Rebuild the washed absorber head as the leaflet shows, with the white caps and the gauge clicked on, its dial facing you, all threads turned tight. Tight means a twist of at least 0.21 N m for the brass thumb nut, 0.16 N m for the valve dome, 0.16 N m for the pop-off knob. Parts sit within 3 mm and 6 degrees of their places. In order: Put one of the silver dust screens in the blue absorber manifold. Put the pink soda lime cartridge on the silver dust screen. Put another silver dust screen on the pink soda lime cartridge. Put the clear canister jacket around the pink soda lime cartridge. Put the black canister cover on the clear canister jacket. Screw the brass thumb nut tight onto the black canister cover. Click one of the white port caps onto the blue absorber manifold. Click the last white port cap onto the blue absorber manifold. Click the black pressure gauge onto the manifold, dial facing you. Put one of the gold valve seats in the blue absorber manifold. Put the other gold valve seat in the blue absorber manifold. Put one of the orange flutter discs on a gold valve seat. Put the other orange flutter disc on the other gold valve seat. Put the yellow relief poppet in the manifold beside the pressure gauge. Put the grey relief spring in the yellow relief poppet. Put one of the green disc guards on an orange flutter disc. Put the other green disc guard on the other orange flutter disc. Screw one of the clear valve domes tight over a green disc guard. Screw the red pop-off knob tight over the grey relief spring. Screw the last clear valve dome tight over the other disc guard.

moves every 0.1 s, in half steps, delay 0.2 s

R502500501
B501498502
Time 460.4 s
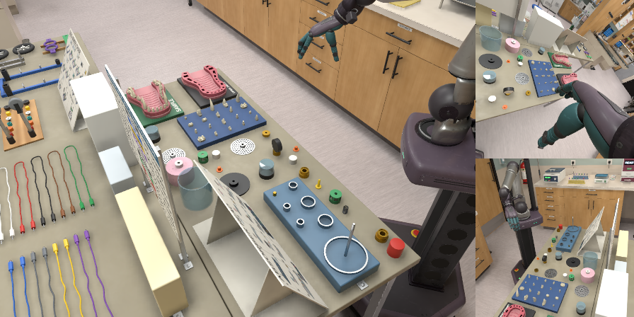C542 R557645536500600500404500527096t515488623i521606624m504606625r487607622l472604602e647568475

B504493506
B509486512
B515478519
B520471525
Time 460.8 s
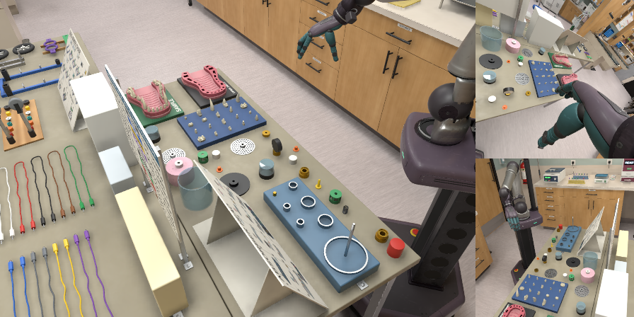C542 R555645536500600500403500526096t515488623i521606624m504606625r487607622l472604602e646568478

R499500504 B524464530
B528459535
B532454540
B535450545
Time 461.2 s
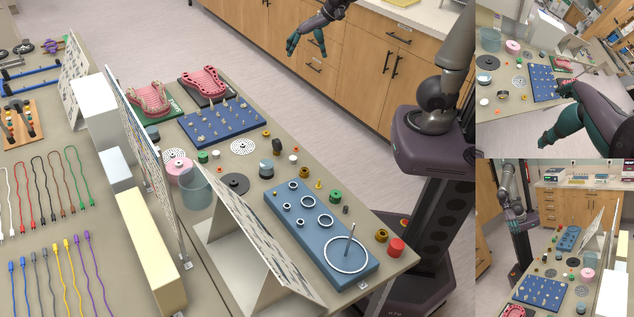C542 R543645545500600500401500516096t515488623i521606624m504606625r487607622l472604602e640568493

B537446548
B540443550
B542441552
B543440553
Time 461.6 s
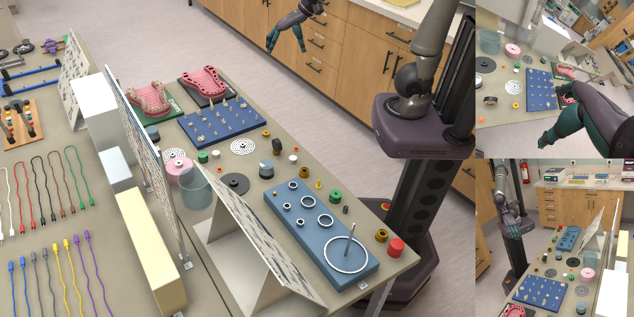C542 R524645554500600500400500502096t515488623i521606624m504606625r487607622l472604602e628568515

B542440554
B542440553
B541442552
B540444549
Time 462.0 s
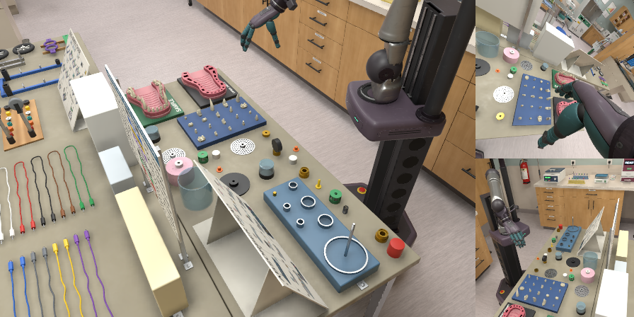C542 R505645560500600500401500488096t515488623i521606624m504606625r487607622l472604602e611568538

B537447547
B534450544
B530455540
B527461534
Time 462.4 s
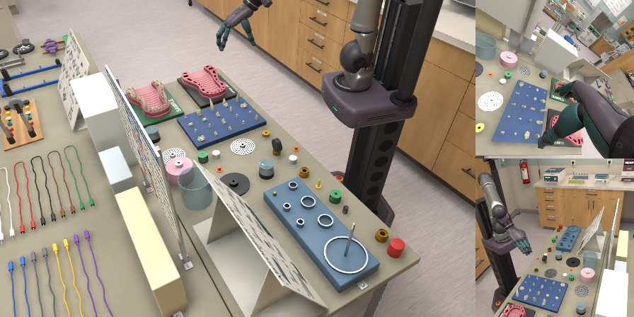C542 R484645564500600500403500475096t515488623i521606624m504606625r487607622l472604602e593568557

B523467529
B518473524
B513479518
B508487511
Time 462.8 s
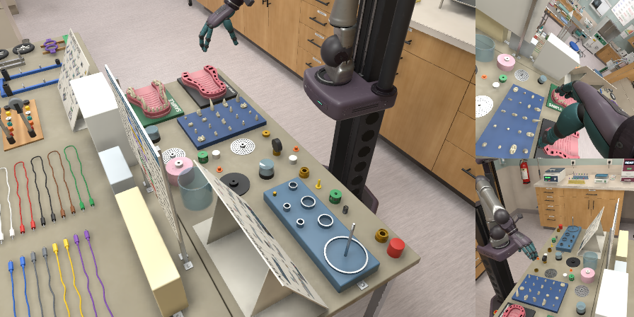C542 R470645564500600500406500466096t515488623i521606624m504606625r487607622l472604602e580568567

B504494505
hold
hold
hold
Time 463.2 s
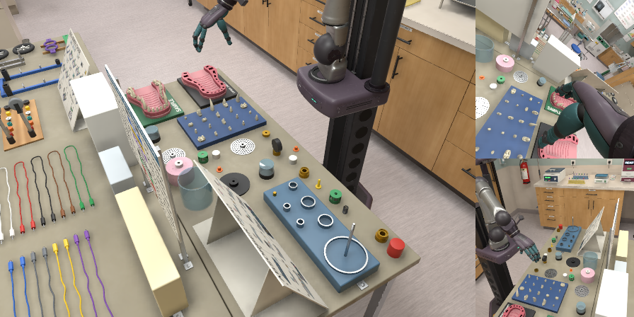C542 R468645564500600500407500464096t515488623i521606624m504606625r487607622l472604602e577568569

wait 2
Rm500499500
Ri498500500m500488501r500494501l500499500
Ri496500500m500457488r500467498l502482507
Ri495500500m502443464r502439474l505451500
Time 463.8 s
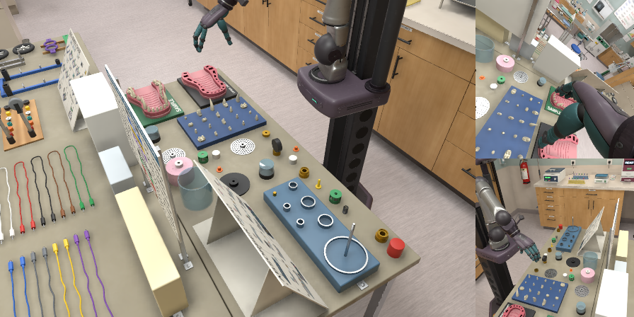C542 R468645564500600500407500464096t515488623i521606624m504603626r487605622l472604603e577568569

Rm502459455r502447453l507439474
Ri498500500m502483467r504473453l505459452
Rr502494474l503486463
Rm500498493r500499492l500500483
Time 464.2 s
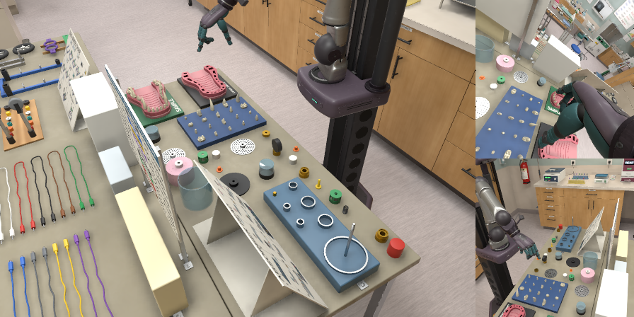C542 R468645564500600500407500464072t515488623i516604624m506546585r490542585l478543589e577568569

Rr500500495l500501494
R503506497498498499500t500510501i500490501
R506518490496496499500t500512502i500489502
R512536479494492498500t500514501i500486501
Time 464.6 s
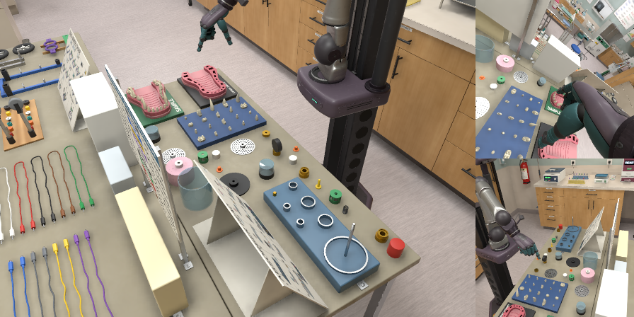C542 R468645564500600500407500464071t515488623i515605624m506543575r490540568l478539560e577568569

R517554468493486497500t500512500i500488500
R523570458489482496500t500510500i500489500
R527582448487478495500t500510500i500489500
R528590444484476492500t500511500i500488500
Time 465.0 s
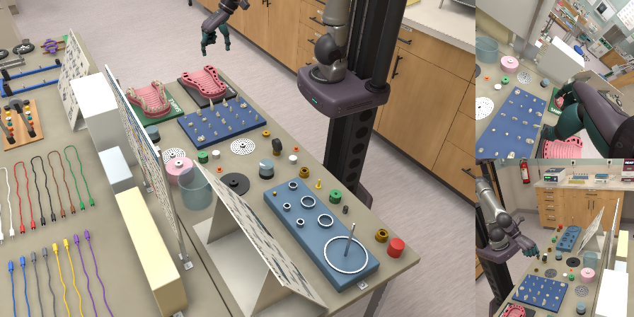C542 R470651560502600497408500460044t515506625i515586626m506543574r490540566l478539559e574568569

R529592443484474492500t500509500i500495500
R529594443483472489500t500503500i500498500
R530594441483472489500t501507499i501489498m500500499r500500499
R530594441483472489500t500502500i500497500m500501500r500501500
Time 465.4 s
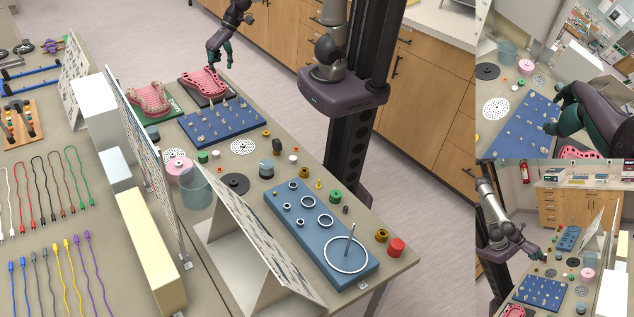C542 R475667550508599488416500446027t515518625i515576626m506543574r490540566l478539559e566568568

R528594440483472489500t500511498i500490498m500500499r500500499
R528594440485470488500t499500500i499503501m500500501r500500501
R528594440485470488500
R527594442486470486500
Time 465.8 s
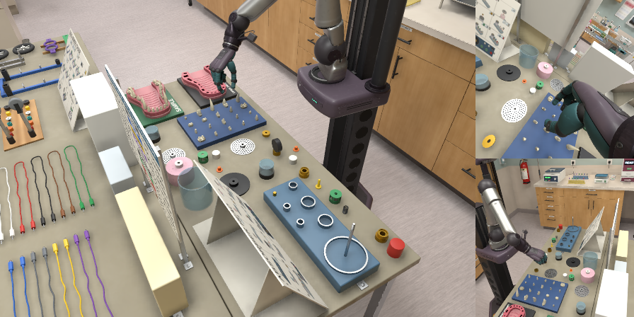C542 R480683539517597482426500433016t515525624i516568625m506543574r490540566l478539559e551571566

R528594440486472486500
R528594440486472486500r500500499
R528596440488474487500
R528594444488476487500
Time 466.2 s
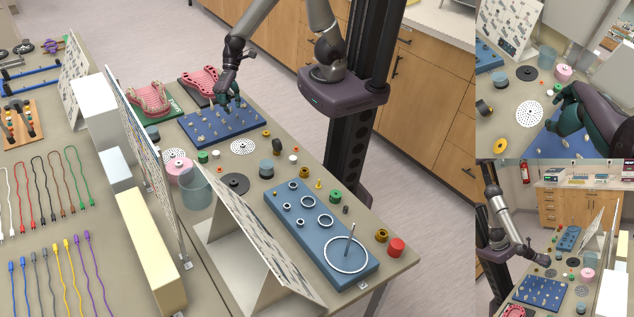C542 R484696531527594479436501423022t515521624i515572626m506543575r490540567l478539559e534578565

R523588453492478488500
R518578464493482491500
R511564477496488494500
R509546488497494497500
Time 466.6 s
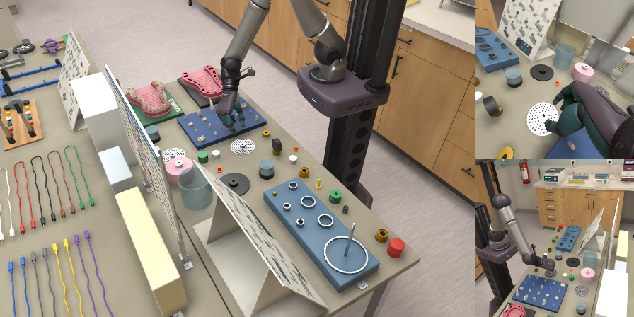C542 R488711522537590478447500415022t515521624i515572626m506543575r490540566l478539559e518588563

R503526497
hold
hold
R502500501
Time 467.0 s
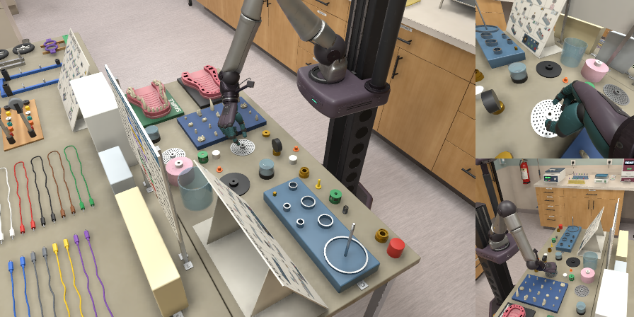C542 R489718519539589478451500413022t515521624i515572626m506543575r490540566l478539559e513593563

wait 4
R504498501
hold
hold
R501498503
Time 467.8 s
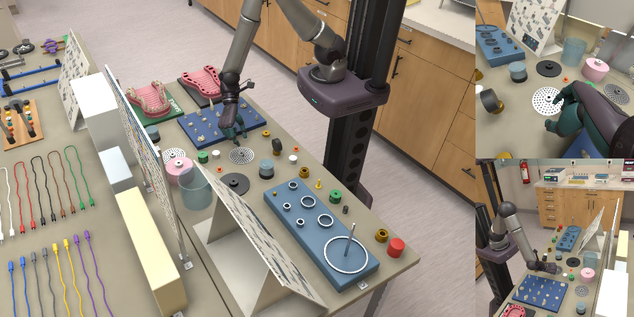C542 R489719519539589478451500413022t515521624i515572626m506543575r490540566l478539559e513593563

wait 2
R500492485500496500500
R499486465500492500500e506498474
R496480440500486500500e506498462
R494482429500484500500e504504457
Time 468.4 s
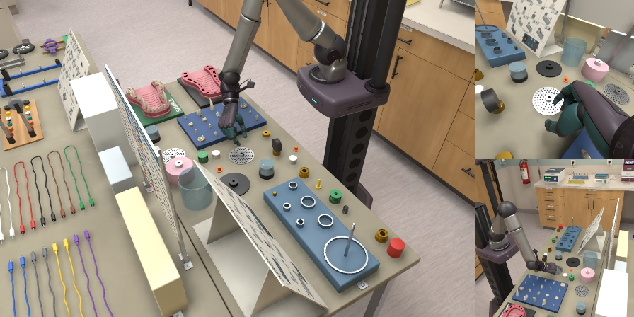C542 R489718518540589478452500412022t515521624i515572626m506543575r490540566l478539559e513593562

R494498438498486499500e492512465
R497514458498490499500
R500518478
hold
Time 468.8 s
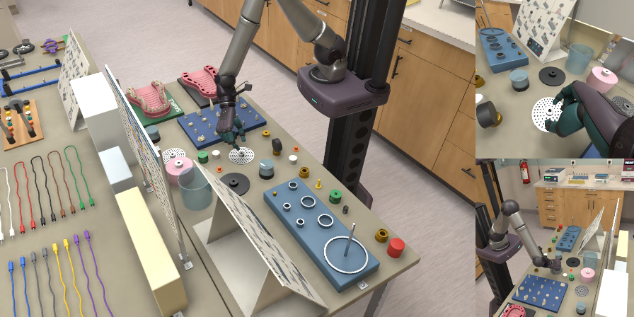C542 R488716508542589481459500409022t515521624i515572626m506543575r490540566l478539559e513594556

hold
hold
hold
R503508503
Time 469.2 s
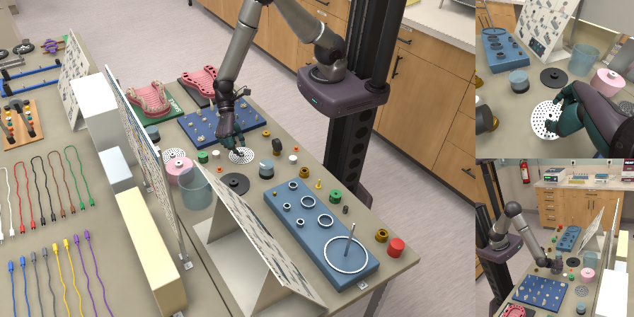C542 R488718506542589482460500408022t515521624i515572626m506543575r490540566l478539559e511595555

R504518506502500501500
R504526506
R503528503
hold
R502510501
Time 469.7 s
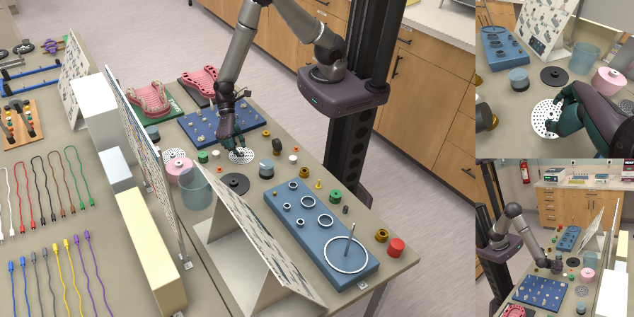C542 R489721507542589482460500408022t515521624i515572626m506543575r490540566l478539559e509597555

hold
hold
hold
R501502503t501505500i500493500
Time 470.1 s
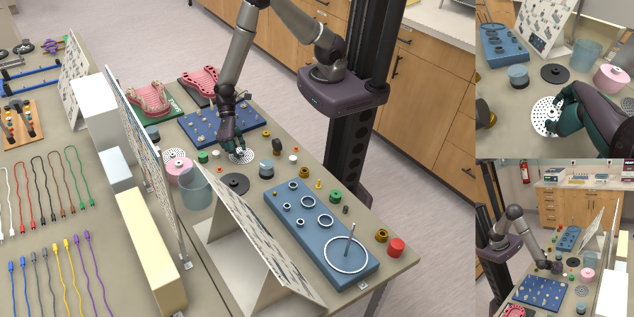C542 R489723507542589482460501408022t515521624i515572626m506543575r490540566l478539559e509598555

R501506503497500501500
Rt500505500i500493499
Rt500504500i500493499
Rt499504500i500494500
Rt500504500i499500500
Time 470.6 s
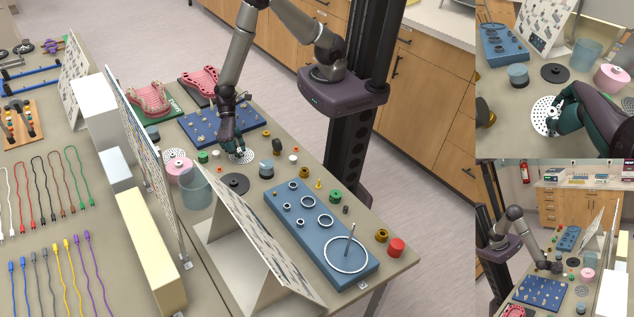C542 R489724507541589482460500408013t516526624i515564625m506543575r490540566l478539559e508599556

Rt499505500i500501500
Rt499505500
R502496501t499502499i500497499
R502492501t500506498i501491498m500500498r500500499
R502484501t500511497i502486496m500500497r500500497l501500497
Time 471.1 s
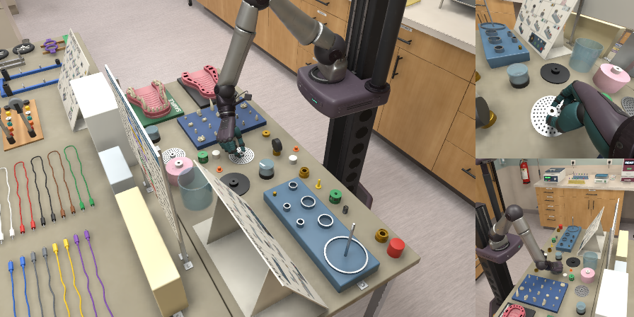C542 R489724507541589482460500408009t516530625i515564626m506543575r490540566l478539559e508599556

R502476501t501510497i502489497m500500497
R502472501t501506498i501495498m500500497r500500497
R502472501m500500497r500500497l501501498
R501480503t502506499m500500497r500500497l501501498
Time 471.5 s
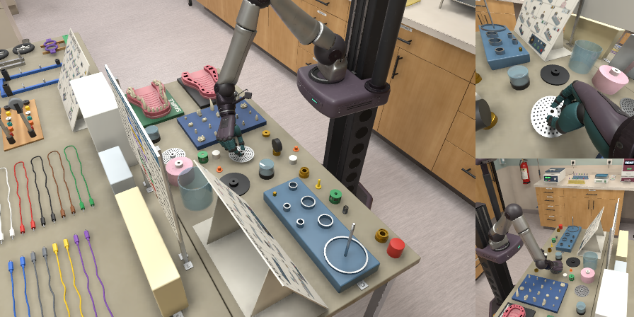C542 R489721507541589481460499408008t515530624i516562625m506544571r490540563l479539557e510597556

R501488503m500500497l500501498
hold
Ri500494499m500500497r500501499l500501498
hold
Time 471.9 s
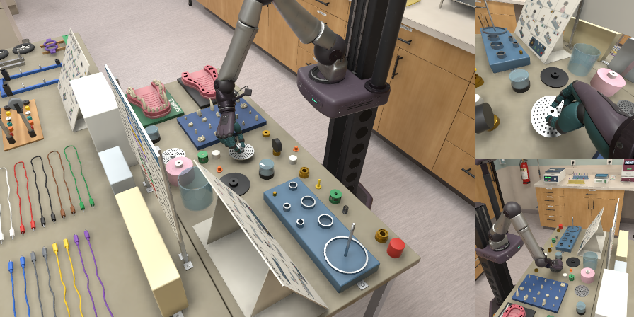C542 R489719507541589481460499408008t516530624i516562625m506544568r490540560l479540554e511595556

hold
R502474501500498500500r499501499
R503448499500496500500
R508412490500494500500
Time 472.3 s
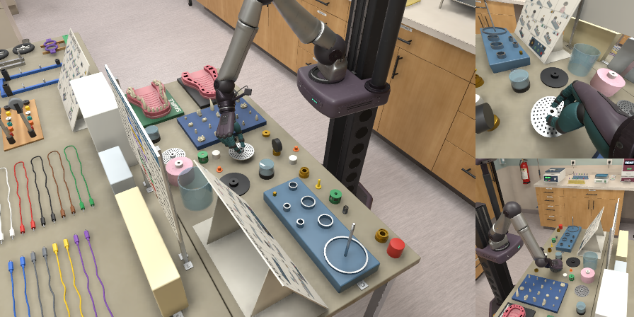C542 R489718507541589481460499408008t516530624i515562625m506544565r490541559l479541553e512595556

R516390476500490500500
R531388450502488501500e585438480
R548398422502486501500t501507498m500501500r500501499
R564424398502486501500t501508498i501492498m500501499
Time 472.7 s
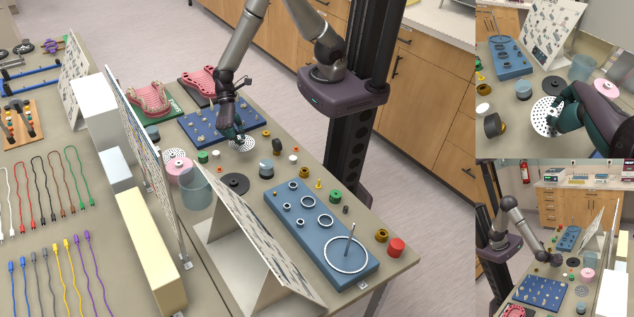C542 R490703504542589483464499407008t516530624i515562625m506544565r490541558l479541553e522586555

R571444384500486500500t502510497i502490497m500501498r500501498l500501499
R576462377500486500500t502511497i502489496
R578468374500486500500t502512497i502488496
R578472372500486500500t501511497i501489497m500500499l500500499
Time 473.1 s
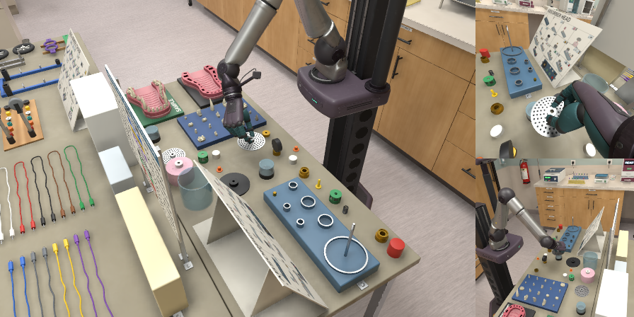C542 R502692484543590488473500404008t516531624i516562625m506545564r490543557l478542552e532581550

R578472372498484499500t501506498i501494498
R578472372498484499500i501495499m500500501l500499500e523508447
R579472374500484500500t501506499r500500501l501499501
R580472372500486500500t501506499
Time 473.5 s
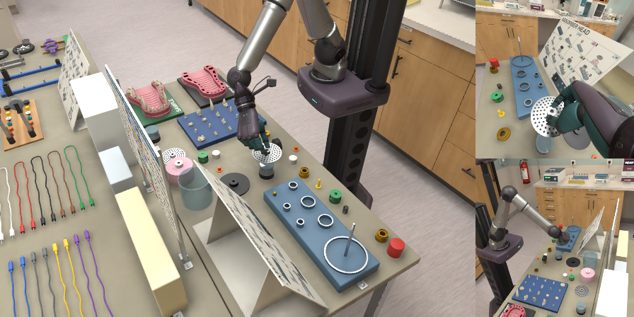C542 R515688463544589492481501402008t516531624i516562626m506545564r490543556l478541551e536581543

R580472372500486500500t501505499i500493498
R578472374500486500500
R578472374500484500500
R578470374500484500500
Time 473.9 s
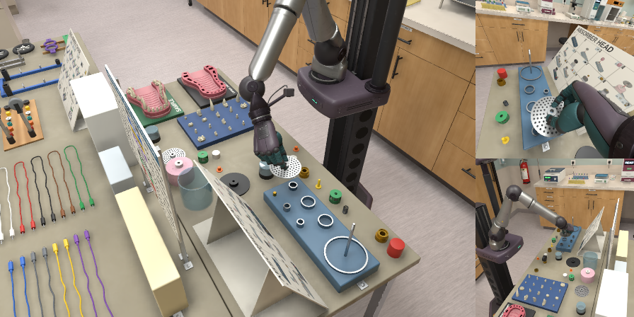C542 R526684445545589496489501401008t516530624i515562625m506545564r490542557l479541552e539584533

R579472374500486500500e528534423
R578472374500486500500e531540420
R579472374498486499500e535546417
R580472372497486501500e533556416
